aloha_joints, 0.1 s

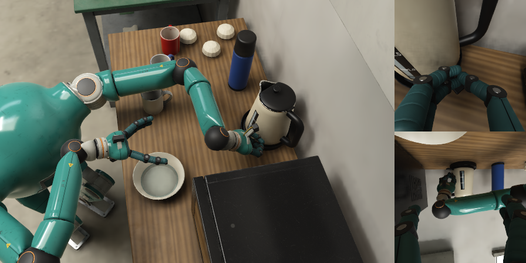R joints 140 39 -71 131 35 -70 -3, 420 194 196, 57 77 -28, -81 59 -1, 126, tips 0 -75 146, 12 74 147, -12 74 146. L joints 114 78 -65 93 -133 101 1, 677 429 78, 42 62 -67, 83 -56 0, 0, tips 0 4 144, 12 -6 146, -12 -4 146. Torso joints 226. Camera 797 -200 1145, -26 44 -86, 83 55 3
[1.998, 1.357, -1.135, 1.623, -2.317, 1.754, 0.024, 0.00, 0.000, 0.004, 0.144, 0.012, -0.006, 0.146, -0.012, -0.004, 0.146, 2.441, 0.683, -1.244, 2.289, 0.602, -1.215, -0.057, 1.00, 0.000, -0.075, 0.146, 0.012, 0.074, 0.147, -0.012, 0.074, 0.146, 0.226]

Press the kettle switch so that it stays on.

[1.967, 1.354, -1.142, 1.633, -2.330, 1.735, 0.053, 0.00, 0.000, 0.003, 0.143, 0.012, -0.004, 0.146, -0.012, -0.003, 0.146, 2.442, 0.683, -1.244, 2.290, 0.602, -1.216, -0.057, 1.00, 0.000, -0.075, 0.146, 0.012, 0.074, 0.147, -0.012, 0.074, 0.146, 0.226]
